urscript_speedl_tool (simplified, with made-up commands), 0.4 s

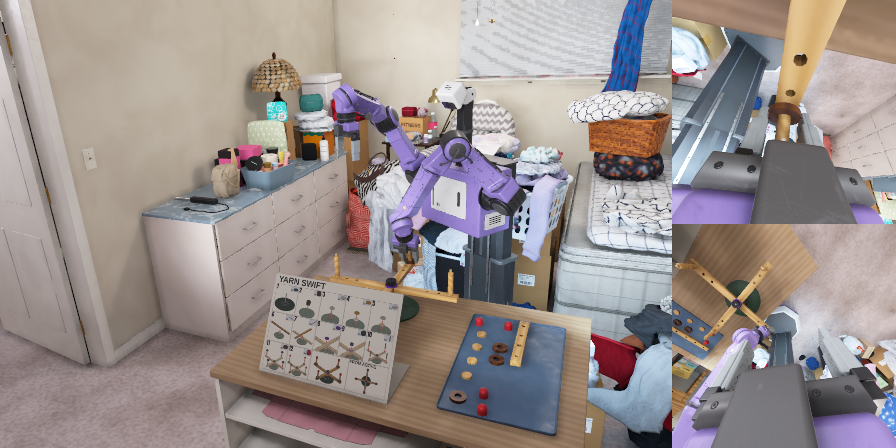R 18 432 1903, 0 100 0, -52 0 86, 94. L 240 857 1901, 20 89 40, -90 0 44, 43. Base. Camera 1770, -2 34 94, 100 6 0

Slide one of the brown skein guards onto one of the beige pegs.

right: speedl(in_tool([0.000, 0.000, 0.000, 0.00, 0.00, 0.00]), a=5)
right: rq_move(0)
left: speedl(in_tool([0.001, -0.001, 0.002, 0.00, 0.00, 0.00]), a=5)
left: rq_move(106)
set_base([0.000, 0.000, 0.000])
